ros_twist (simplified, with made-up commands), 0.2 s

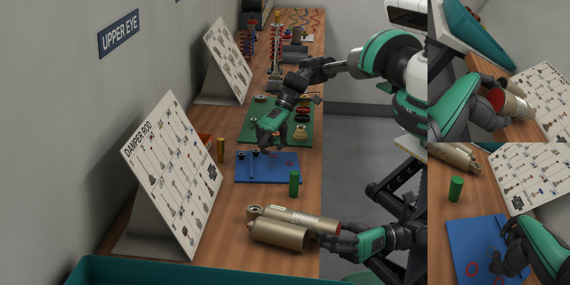R 480 -159 52, 0 4 -100, 94 34 1, 19, tips 16 23 106, 17 71 108, 6 44 74, -10 40 66, -21 39 59. L 524 235 25, 70 -72 -4, -72 -70 0, 49, tips 15 -12 125, 25 -76 125, 8 -75 125, -10 -43 56, -22 -42 51. Base. Camera 1161 1252 767, -30 -87 -40, -94 33 0

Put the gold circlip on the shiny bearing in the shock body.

right_twist: {linear: {x: -0.003, y: -0.040, z: -0.042}, angular: {x: 0.06, y: 0.01, z: 0.05}}
right_gripper: {position: 0.019}
right_thumb: {thumb_x: 0.000, thumb_y: 0.000, thumb_z: 0.000}
right_index: {index_x: 0.000, index_y: 0.006, index_z: -0.001}
right_middle: {middle_x: 0.000, middle_y: 0.000, middle_z: 0.000}
right_ring: {ring_x: 0.000, ring_y: 0.000, ring_z: 0.000}
right_little: {little_x: 0.000, little_y: 0.000, little_z: 0.000}
left_twist: {linear: {x: 0.000, y: 0.000, z: 0.000}, angular: {x: 0.00, y: 0.00, z: 0.00}}
left_gripper: {position: 0.034}
left_thumb: {thumb_x: 0.000, thumb_y: 0.000, thumb_z: 0.000}
left_index: {index_x: 0.000, index_y: 0.000, index_z: 0.000}
left_middle: {middle_x: 0.000, middle_y: 0.000, middle_z: 0.000}
left_ring: {ring_x: 0.000, ring_y: 0.000, ring_z: 0.000}
left_little: {little_x: 0.000, little_y: 0.000, little_z: 0.000}
cmd_vel: {linear: {x: 0.000, y: 0.000}, angular: {z: 0.00}}
